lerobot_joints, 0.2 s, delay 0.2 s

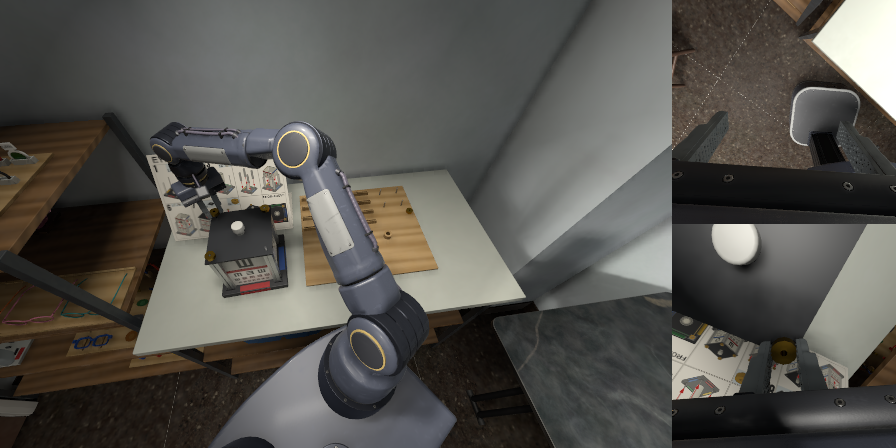R joints -1 56 28 57 -43 81 -149, 614 -110 1054, 1 0 -100, 3 100 0, 23. L joints 4 9 -1 90 -20 79 -2, 423 332 1174, 0 0 -100, 0 -100 0, 110. Torso joints 594. Base. Head -42 52. Camera 29 -50 1601, 45 -41 -79, -67 -74 0
{"right_j1.pos": -0.7, "right_j2.pos": 56.2, "right_j3.pos": 28.5, "right_j4.pos": 56.6, "right_j5.pos": -43.0, "right_j6.pos": 81.2, "right_j7.pos": -149.1, "right_grip.pos": 21, "left_j1.pos": 4.5, "left_j2.pos": 9.3, "left_j3.pos": -1.2, "left_j4.pos": 90.1, "left_j5.pos": -20.1, "left_j6.pos": 79.2, "left_j7.pos": -2.1, "left_grip.pos": 100, "t1.pos": 594.0, "forward.pos": 0.0, "left.pos": 0.0, "turn_left.pos": 0.0, "pan.pos": -42.2, "tilt.pos": 52.0}

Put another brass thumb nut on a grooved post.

{"right_j1.pos": -0.3, "right_j2.pos": 56.5, "right_j3.pos": 28.2, "right_j4.pos": 57.3, "right_j5.pos": -43.2, "right_j6.pos": 80.2, "right_j7.pos": -148.9, "right_grip.pos": 13, "left_j1.pos": 4.5, "left_j2.pos": 9.3, "left_j3.pos": -1.2, "left_j4.pos": 90.1, "left_j5.pos": -20.1, "left_j6.pos": 79.2, "left_j7.pos": -2.1, "left_grip.pos": 100, "t1.pos": 594.0, "forward.pos": 0.0, "left.pos": 0.0, "turn_left.pos": 0.0, "pan.pos": -42.2, "tilt.pos": 52.0}
